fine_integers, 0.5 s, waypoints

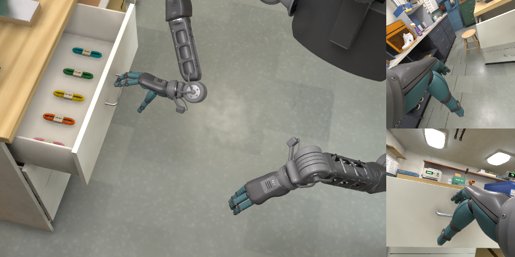R 413 -520 132, 52 -57 -64, -3 -76 65, 96, tips 15 -12 123, 21 106 124, 4 106 125, -13 107 122. L 546 11 267, -1 -12 -99, -81 58 -6, 96, tips 15 12 123, 21 -106 124, 4 -106 125, -13 -107 122. Base. Camera 1135 158 1620, -43 -25 -87, -56 83 3
41337,-52026,13248,23507,2071,6734,9600,1494,-1207,12305,2112,10570,12422,395,10637,12531,-1255,10674,12161,54647,1070,26716,13951,-27395,1513,9600,1502,1196,12309,2112,-10564,12424,395,-10617,12530,-1257,-10691,12154,0,0,0

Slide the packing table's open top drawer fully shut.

42238,-54532,13215,23511,2073,6735,9600,1492,-1200,12307,2112,10562,12425,393,10631,12533,-1256,10666,12164,54651,1063,26723,13951,-27396,1516,9600,1502,1195,12310,2112,-10562,12425,395,-10616,12531,-1257,-10691,12154,4,-11,-1
